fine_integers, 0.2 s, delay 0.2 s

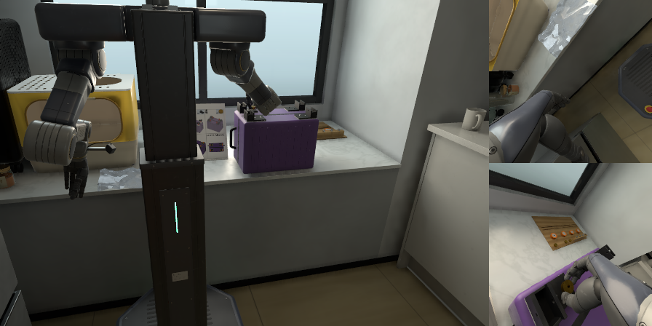R 597 -455 963, 3 1 -100, 47 -88 0, 20, tips 14 29 124, 24 64 126, 6 64 125, -9 41 57, -21 40 52. L 127 305 812, -44 26 -86, -90 -4 44, 96, tips 15 12 123, 21 -106 124, 4 -106 125, -13 -107 122, -28 -104 102. Base. Camera -968 47 1392, 87 -26 -41, -27 -96 3
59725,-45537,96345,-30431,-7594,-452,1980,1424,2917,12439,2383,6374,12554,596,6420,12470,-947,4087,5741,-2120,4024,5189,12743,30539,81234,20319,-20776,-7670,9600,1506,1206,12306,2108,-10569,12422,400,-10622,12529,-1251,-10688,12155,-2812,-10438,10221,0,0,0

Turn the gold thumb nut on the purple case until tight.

59947,-45533,96247,-31325,3309,-382,440,1803,4387,12033,2273,5690,12360,608,6034,12320,-1050,4180,5668,-2118,4119,5094,12774,30537,81229,20307,-20766,-7680,9600,1506,1206,12306,2108,-10568,12423,400,-10622,12529,-1252,-10687,12155,-2812,-10438,10221,8,15,0
